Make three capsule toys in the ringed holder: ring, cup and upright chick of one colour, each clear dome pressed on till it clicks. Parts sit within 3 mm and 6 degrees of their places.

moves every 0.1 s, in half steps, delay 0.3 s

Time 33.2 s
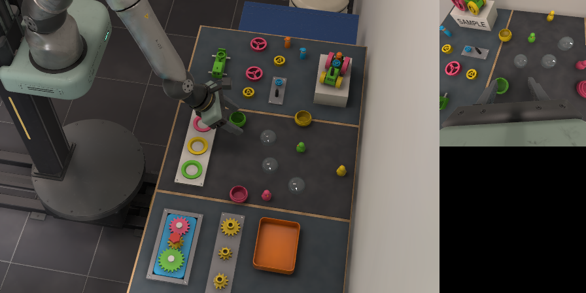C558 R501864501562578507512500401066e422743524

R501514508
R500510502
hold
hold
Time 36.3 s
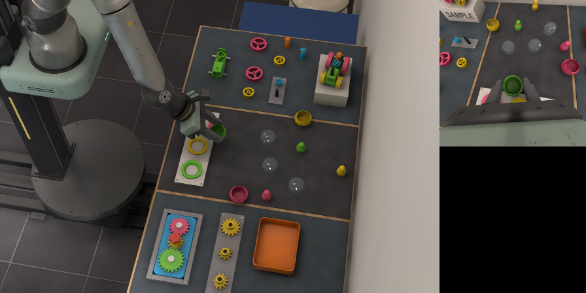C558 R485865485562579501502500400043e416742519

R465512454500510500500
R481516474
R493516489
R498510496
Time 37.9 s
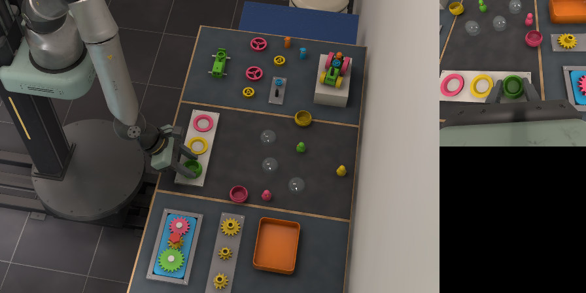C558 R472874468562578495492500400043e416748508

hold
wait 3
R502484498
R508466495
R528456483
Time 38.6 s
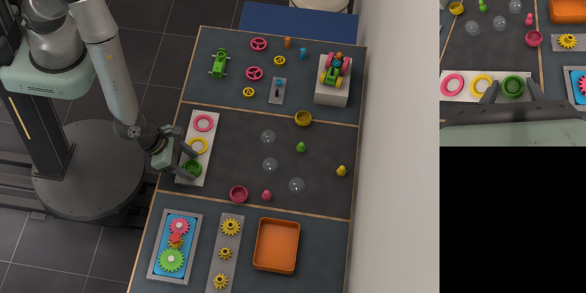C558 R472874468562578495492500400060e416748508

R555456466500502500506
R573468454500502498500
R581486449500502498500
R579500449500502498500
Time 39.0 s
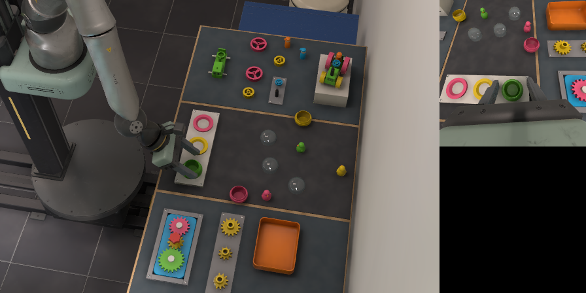C558 R476867465562578495492500400062e415745511

R573504454500502498500
R560508461500502498500
R547512473500502496500
R526514483
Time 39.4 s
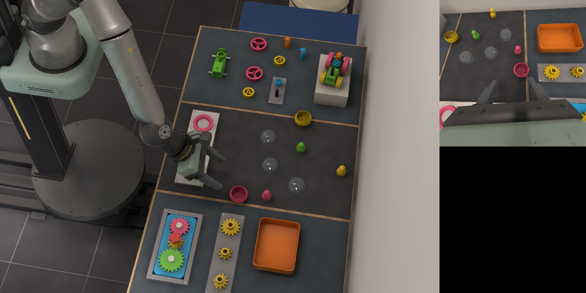C558 R493864454563578494490500400066e423753508

R509514493
R502510498
hold
R500500500
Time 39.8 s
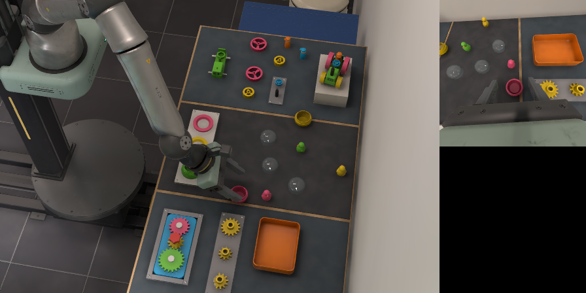C558 R502867449564577494489500401066e427759505

hold
R500502502
R500514500
R500528500
R500534500
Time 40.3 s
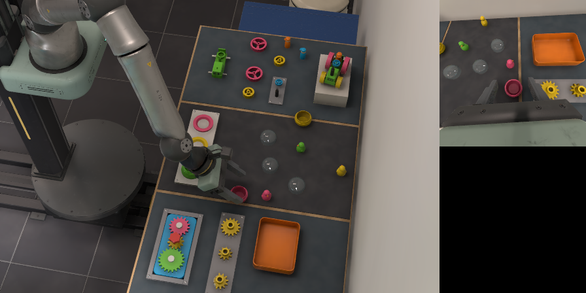C558 R502868449564577493489500401066e427759505

R500530500
R500522500
R500516502
hold
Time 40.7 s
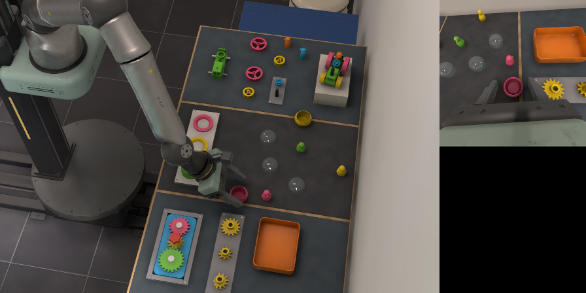C558 R502874449564577493489500401066e429763502

R500502500
hold
R500500500500500500474
hold
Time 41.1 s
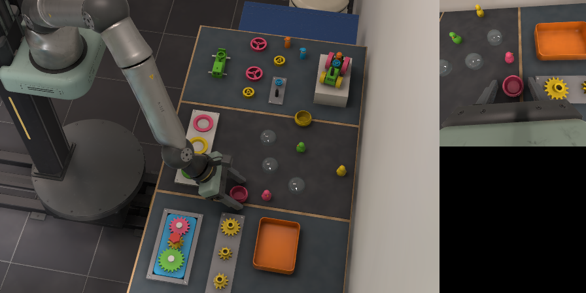C558 R502876449564577493489500401066e429764501

hold
hold
hold
hold
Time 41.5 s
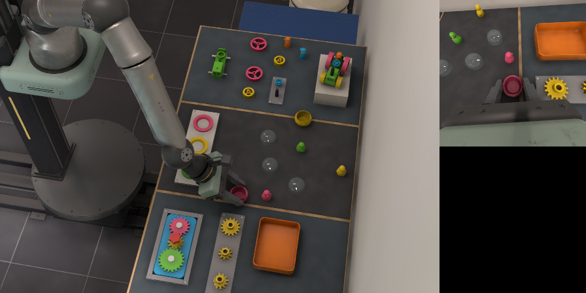C558 R502876449564577493489500401043e429764501

R498484502
R495466509
R486454534500494500500
R477454561500488500500
R467468582500484502500
R462488595500480502500
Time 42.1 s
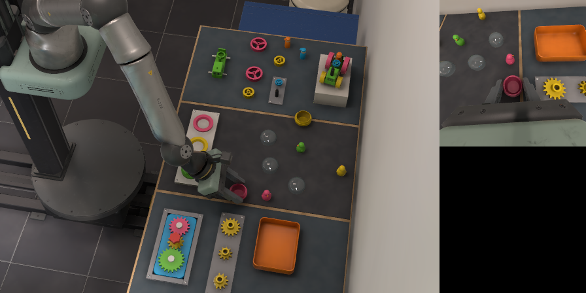C558 R501871451564577494490500401043e427758505

R460500597500476500500
R458502597502474500500
R461500599502474500500
R461500599500474502500
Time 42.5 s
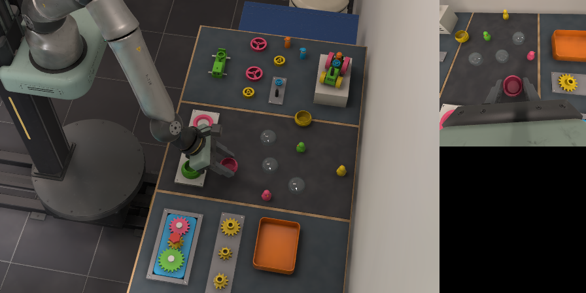C558 R494866469564577502503499400043e420748512

R462502593500476502500
R465506584502478500500
R470510570502480500500
R478514553500486500500
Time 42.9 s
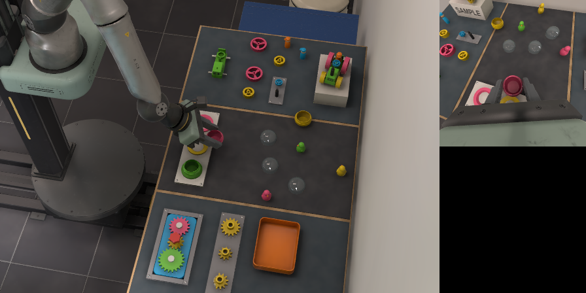C558 R485866491562577514522499403043e416743518

R487516532500492500500
R495516513
R498510502
R500504500
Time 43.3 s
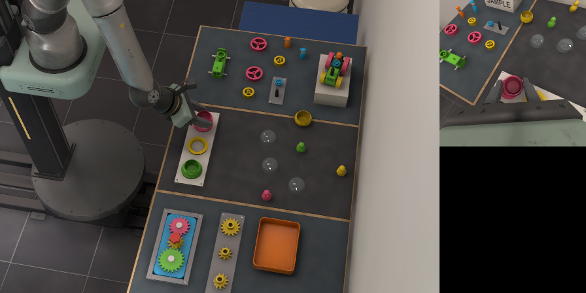C558 R479868505560577522534500406043e415742519

hold
hold
hold
hold
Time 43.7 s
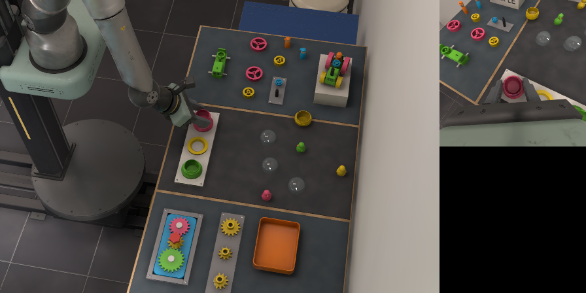C558 R478870506560577522535500406043e416742518

R500512500
R500522500
R500522500
R500516500
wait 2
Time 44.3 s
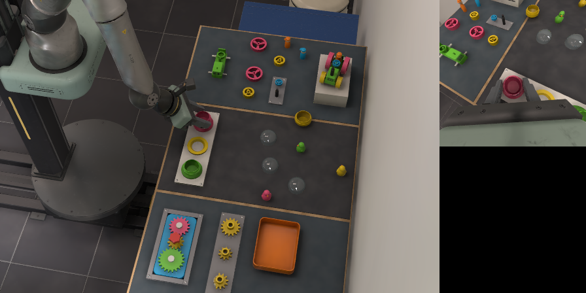C558 R478873505560577522535500406043e418745516

hold
R500500500500500500517
hold
hold
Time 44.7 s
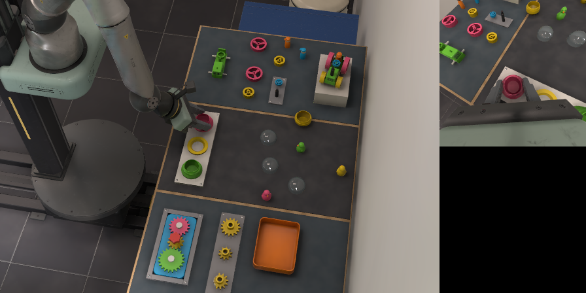C558 R478874505560577522535500406043e419745516

hold
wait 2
R502484500
R508468501
R532456502
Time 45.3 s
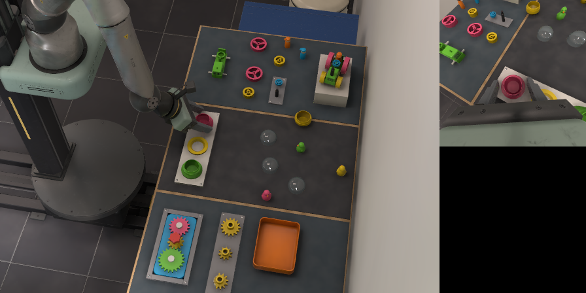C558 R478874505560577522535500406060e419745516

R563452501500500500506
R583468503
R595486504500502500500
R601498503
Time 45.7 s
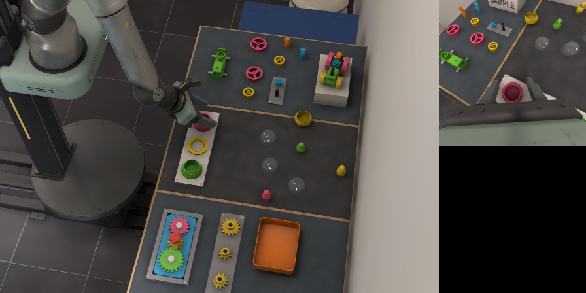C558 R486865506560577522535500406066e416741521

R599500503500502500500
R599500503
R601498503500504498500
R601500503
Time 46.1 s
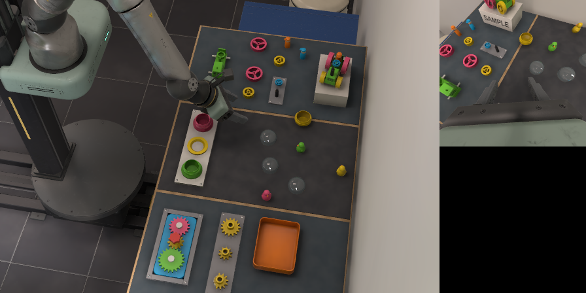C558 R507864507560577522534500406066e426747523

R599500503500502498500
R593502502500502498500
R585504503
R568508500
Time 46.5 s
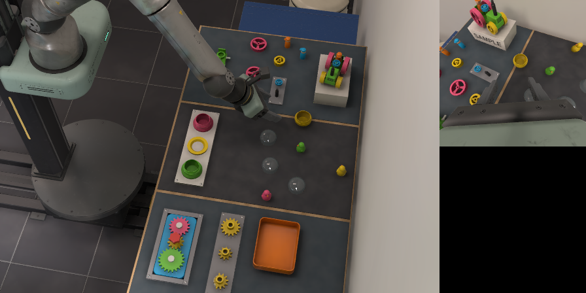C558 R530864508561577521532500405066e437755525

R552512500
R530514499500502498500
R512516501
R500510500
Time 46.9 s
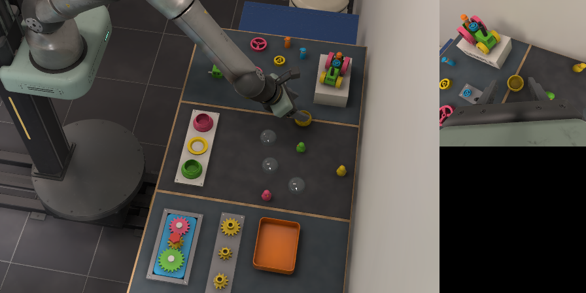C558 R545866508561576521532500405066e446764528

hold
R500500498
hold
R500502500
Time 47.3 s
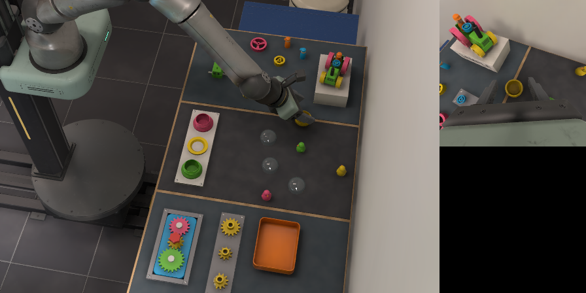C558 R547868508562576520531500405066e448766527

R500514500
R500528500
R500534498
R500530500
R500522502
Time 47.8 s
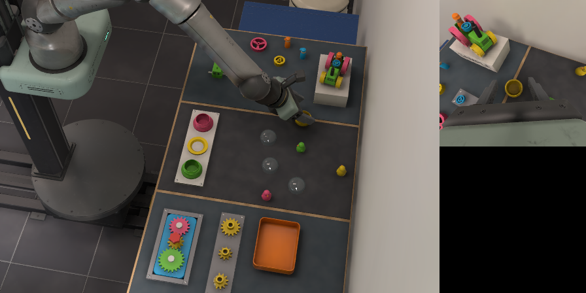C558 R547870508562576520531500405066e448768526

R500514500
R500506498
R500502500
hold
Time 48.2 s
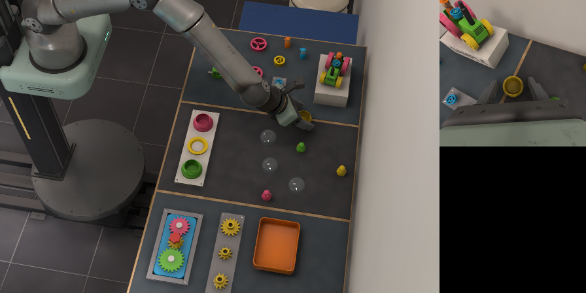C558 R547876508562576520531500405066e450771524

R500500500500500500474
hold
hold
hold
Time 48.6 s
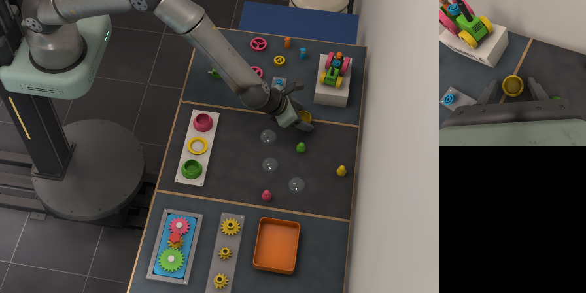C558 R547876508562576520531500405064e450771524

hold
hold
R498482500
R490464497
R460454488500502502500
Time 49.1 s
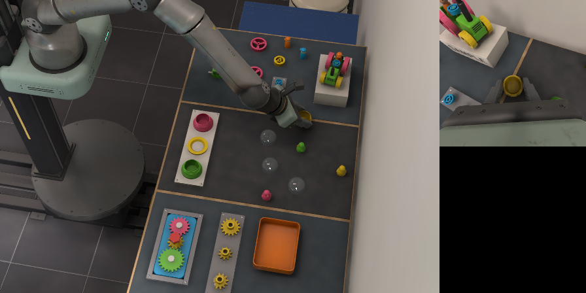C558 R547876508562576520531500405043e450771524

R431456479500504502500
R411470474500506500500e439440477
R402490473500506500500
R398498471500508500500
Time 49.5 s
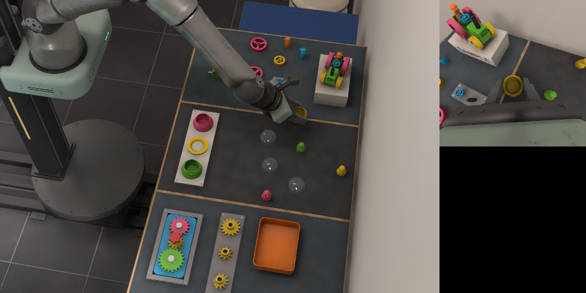C558 R539867505562576519530500404043e443761525

R398500471502510500500
R398502471502510502500
R398502471500508502500
R398500471500508500500
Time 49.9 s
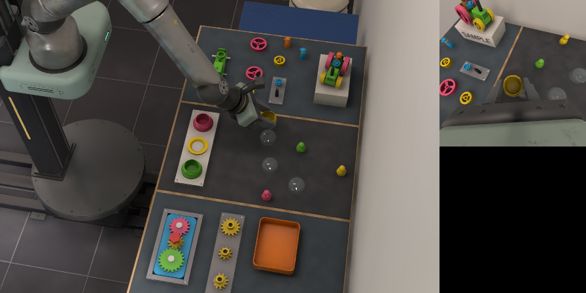C558 R516866499564576515523500403043e429751519

R398500469500510500500
R402502473500510502500
R411504474500508502500
R425510478500506500500
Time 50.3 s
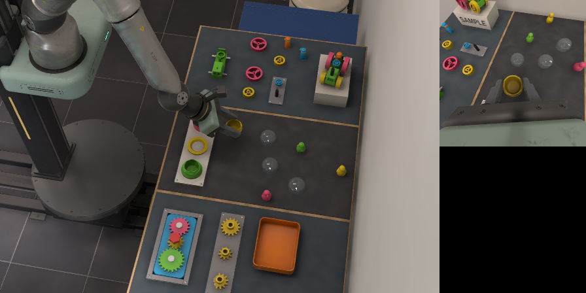C558 R493866492565576510516500401043e418745517

R444514482500504500500
R469516489
R488518497
R496512500
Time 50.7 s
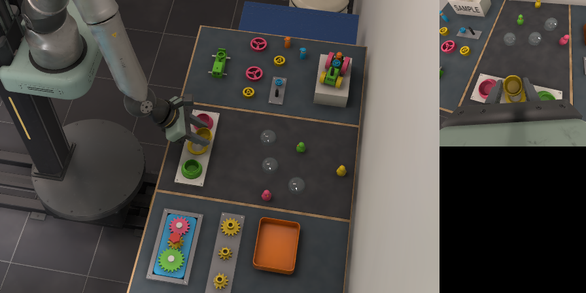C558 R477867487565576507511500401043e412742515

hold
hold
hold
R500512500
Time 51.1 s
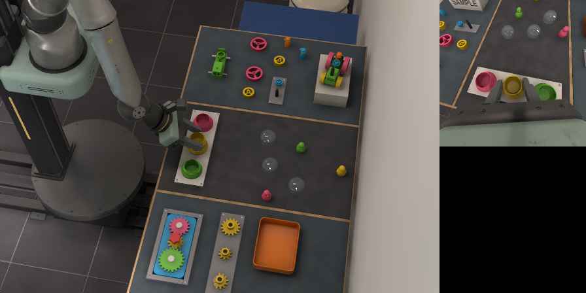C558 R475870487565576507511500401043e413743513

R500522500
R502522498
R500516500
R500508500
hold
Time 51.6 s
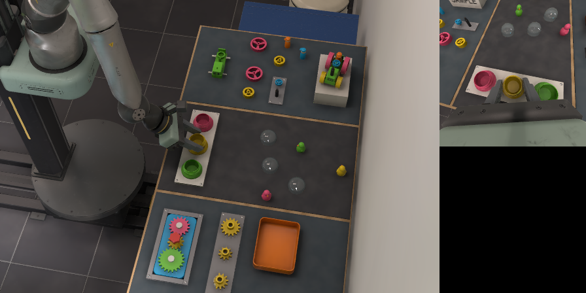C558 R475873487565576507511500401043e415746511

hold
R500500500500500500517
hold
hold
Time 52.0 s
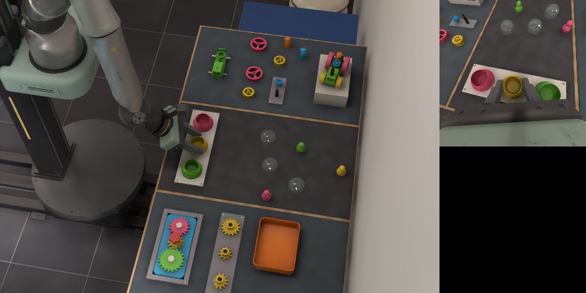C558 R475874487565576507511500401043e415746510

hold
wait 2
R500484500
R506466501
R530450499
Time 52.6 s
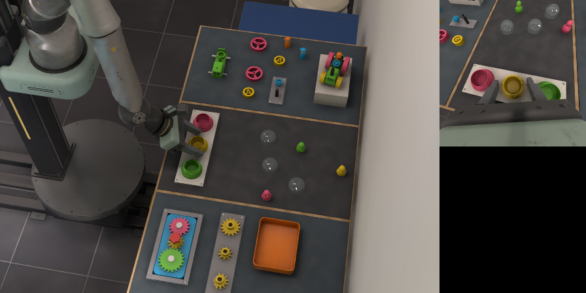C558 R475874487565576507511500401060e415746510

R558444498500500500478
R580460497500498500500
R594482498500496500500
R602496495500496500500
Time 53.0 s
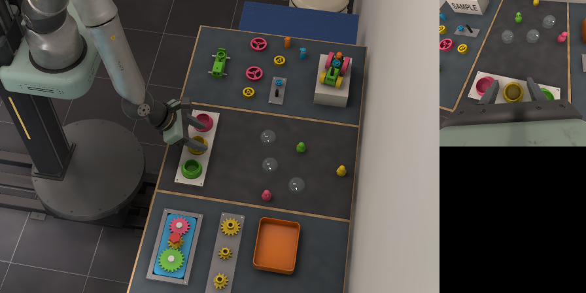C558 R482865486565576507511500401056e413742516

R602498497500496498500
R602500497500496498500
R602500497
R600500497500498498500
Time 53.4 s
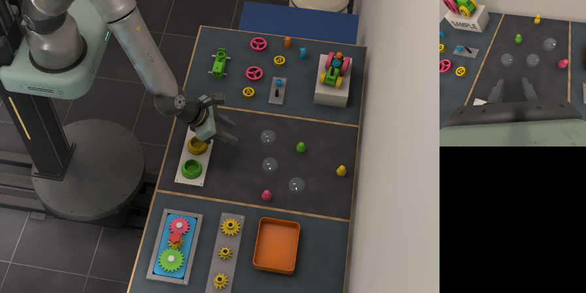C558 R504862486564576509514500401038e422747516

R600500495500496498500
R596502495500496498500
R588504496500496498500
R572506498
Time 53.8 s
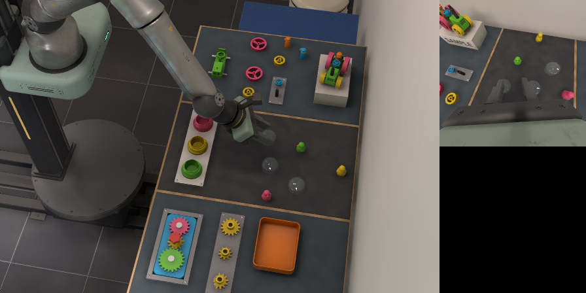C558 R526862485565576511517500401038e434756517

R554512498
R530516499
R512516497
R502508498
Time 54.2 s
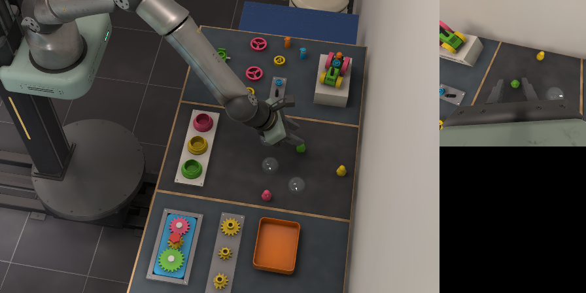C558 R543864485565575513519500402038e444767519

hold
R500500500
hold
R500502500
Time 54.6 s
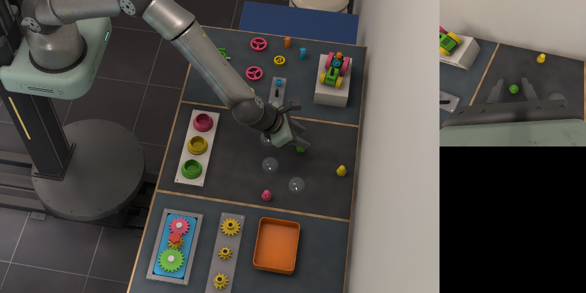C558 R544866484565575512518500402038e445769518

R500512500
R500522500
R500524500
R500522500
R500516500
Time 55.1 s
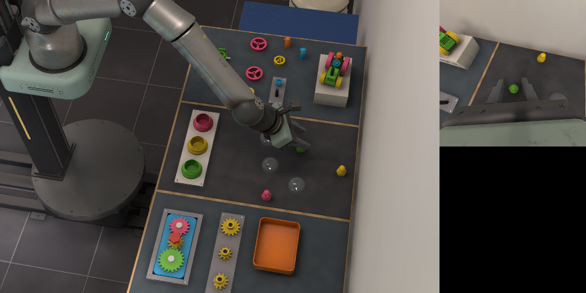C558 R544869484565575512518500402038e446770518

R500512500
hold
hold
R498500500500500500474
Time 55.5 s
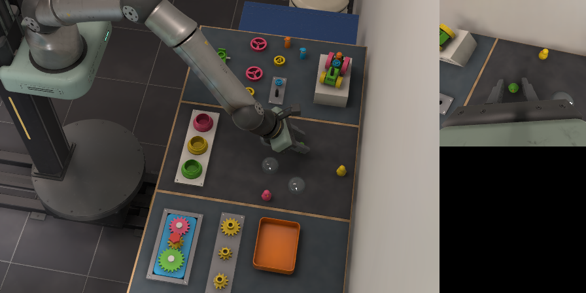C558 R544872484565575512518500402038e447772516

hold
hold
hold
hold
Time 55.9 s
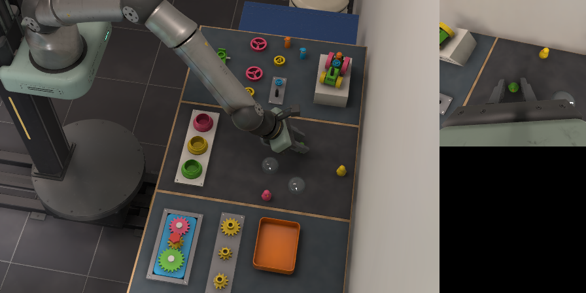C558 R544873484565575512518500402015e447772516

hold
R500482498
R492462497
R465448494500502500500
R438446487500504500500
R415464479500506500500
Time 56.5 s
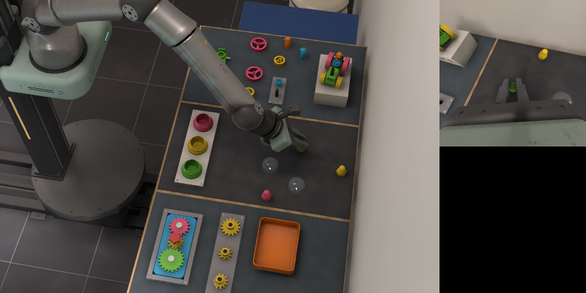C558 R543869484565575512518500402014e445770517

R401486479500508500500
R397496477500512500500
R397500477500512502500e438458483
R397502477500512502500e440464485
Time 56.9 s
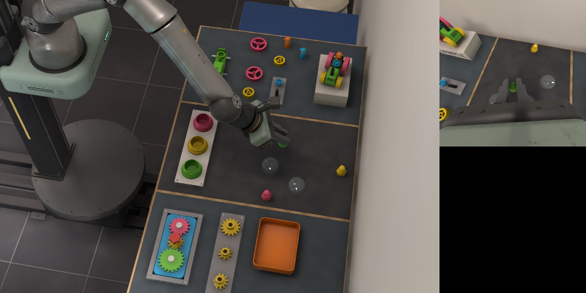C558 R526861480566575509513500401014e434756516

R395500476502512500500e445466492
R395500477502512500500
R399502477500512502500
R401502479500512502500
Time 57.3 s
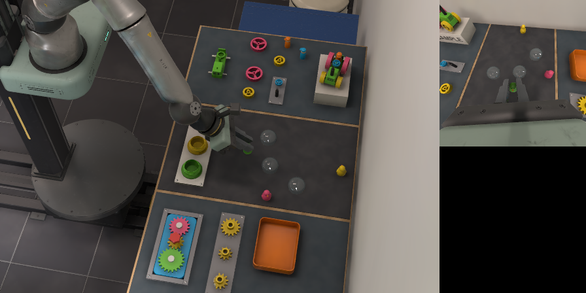C558 R502860475566575502503500400014e420748513

R407504480500510500500
R424508482500508500500
R442514486
R467516494500502500500
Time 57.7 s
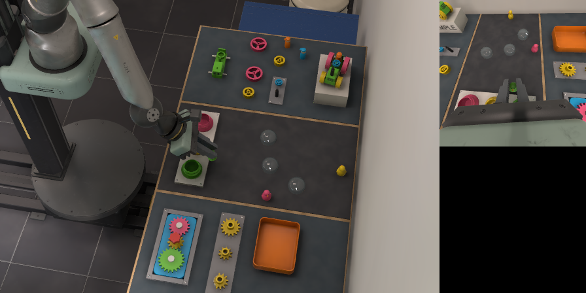C558 R480861470566575496494500400014e410742513

R486518498
hold
R500504498500500502500
hold
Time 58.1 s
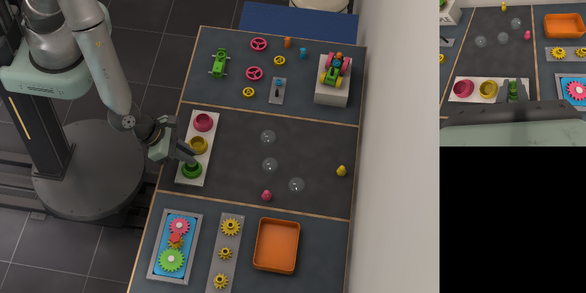C558 R472864468566575495492500400014e409743511

hold
R500510500
R500518500
R500522500
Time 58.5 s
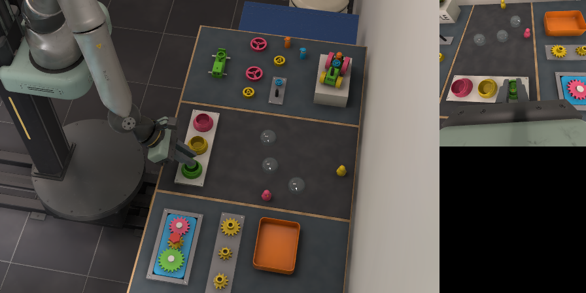C558 R472865468566575495492500400014e409743511

R500518500
R500514500
R500510500
hold
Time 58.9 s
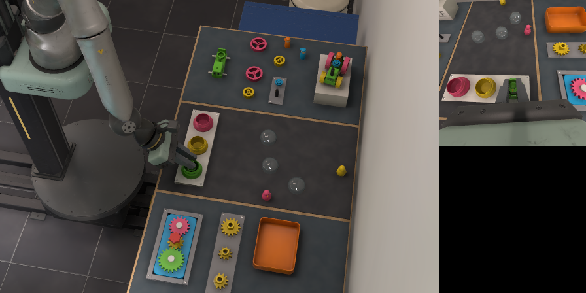C558 R472869468566575495492500400014e411745508

hold
hold
R500500500500500500512
hold
hold
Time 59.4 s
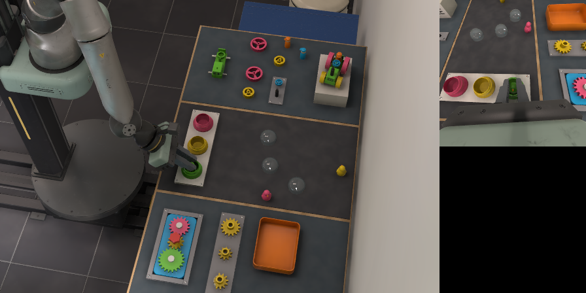C558 R472870468566575495492500400014e411746508

hold
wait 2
R504484500
R514468500
R546464499
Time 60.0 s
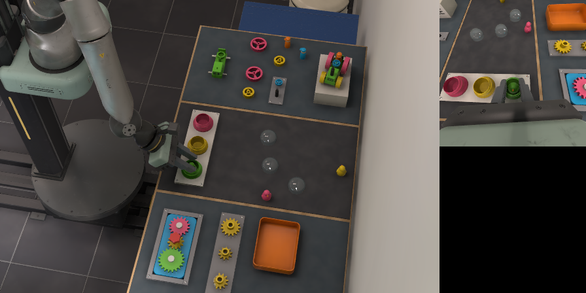C558 R472870468566575495492500400026e411746508

R578470497500500500511
R597480499
R602492499500500498500
R602500497
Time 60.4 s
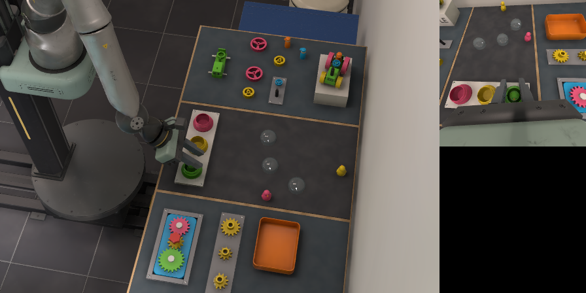C558 R481863467566575495492500400038e412744511

R604500496500498498500
R604498498
R602500497500500498500
R602498497
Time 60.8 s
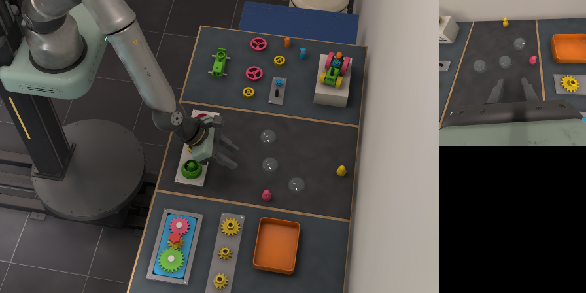C558 R504862467566575495493500400037e423750511

R604500496500500498500
R604500496500498498500
R604500496
R604500496498500498500
